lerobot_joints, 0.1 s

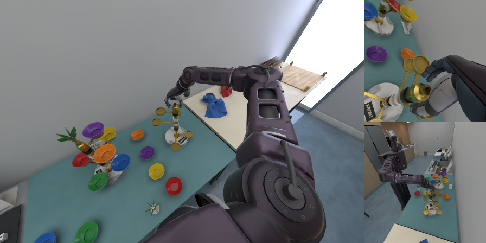R joints 95 62 -108 83 109 -48 -28, 541 -301 317, -7 -5 -100, 75 65 -9, 50, tips 13 8 104, 20 71 105, 5 70 105, -8 34 55, -18 33 50. Torso joints 784. Base. Head -36 49. Camera 115 -49 762, 53 -38 -76, -58 -81 0
{"j1.pos": 94.8, "j2.pos": 62.3, "j3.pos": -107.6, "j4.pos": 83.3, "j5.pos": 108.6, "j6.pos": -47.6, "j7.pos": -27.7, "grip.pos": 62, "thumb_x.pos": 12.5, "thumb_y.pos": 8.1, "thumb_z.pos": 104.0, "index_x.pos": 19.5, "index_y.pos": 71.1, "index_z.pos": 104.7, "middle_x.pos": 4.9, "middle_y.pos": 70.2, "middle_z.pos": 104.9, "ring_x.pos": -8.3, "ring_y.pos": 33.7, "ring_z.pos": 55.4, "little_x.pos": -17.6, "little_y.pos": 33.1, "little_z.pos": 49.8, "t1.pos": 783.9, "forward.pos": 0.0, "left.pos": 0.0, "turn_left.pos": 0.0, "pan.pos": -35.5, "tilt.pos": 49.3}

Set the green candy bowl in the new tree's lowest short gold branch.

{"j1.pos": 97.0, "j2.pos": 62.6, "j3.pos": -106.8, "j4.pos": 86.5, "j5.pos": 107.8, "j6.pos": -50.6, "j7.pos": -26.7, "grip.pos": 62, "thumb_x.pos": 12.7, "thumb_y.pos": 8.2, "thumb_z.pos": 104.1, "index_x.pos": 19.9, "index_y.pos": 71.9, "index_z.pos": 104.5, "middle_x.pos": 4.9, "middle_y.pos": 70.3, "middle_z.pos": 104.9, "ring_x.pos": -8.3, "ring_y.pos": 33.6, "ring_z.pos": 55.4, "little_x.pos": -17.3, "little_y.pos": 33.1, "little_z.pos": 50.0, "t1.pos": 783.9, "forward.pos": -0.1, "left.pos": 0.1, "turn_left.pos": 0.0, "pan.pos": -35.4, "tilt.pos": 49.3}
